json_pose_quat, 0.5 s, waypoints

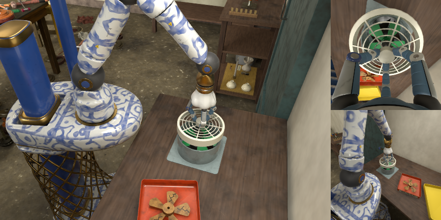R 463 4 161, 0 0 -100, 91 -40 0, 31, tips 0 -23 146, 22 13 146, -20 12 145. Base. Camera 404 -755 879, -8 74 -66, 99 10 0
{"arm": {"position": [0.463, 0.004, 0.161], "rotation": [0.002, 0.838, 0.546, 0.002], "gripper": 0.031, "thumb": [0.000, -0.023, 0.146], "index": [0.022, 0.013, 0.146], "middle": [-0.020, 0.012, 0.145]}, "base": [0.000, 0.000, 0.000]}

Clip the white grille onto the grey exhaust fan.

{"arm": {"position": [0.463, 0.004, 0.138], "gripper": 0.016, "thumb": [0.000, 0.007, 0.129], "index": [-0.016, -0.011, 0.118], "middle": [0.015, -0.008, 0.120]}}
